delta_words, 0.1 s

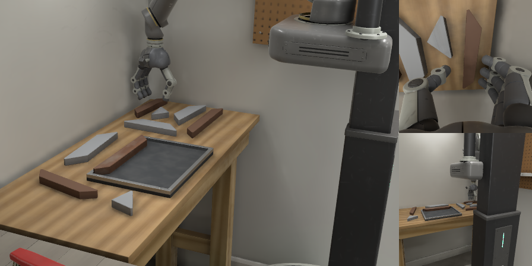R -147 578 1932, 0 100 0, -89 0 46, 67, tips 0 -46 176, 30 44 178, 0 44 178, -30 44 178. Camera 639, 1 35 94, 100 -3 0

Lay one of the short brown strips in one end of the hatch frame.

R near 2 tipaway 0 open 1t500500500i500500500m500500500r500500500
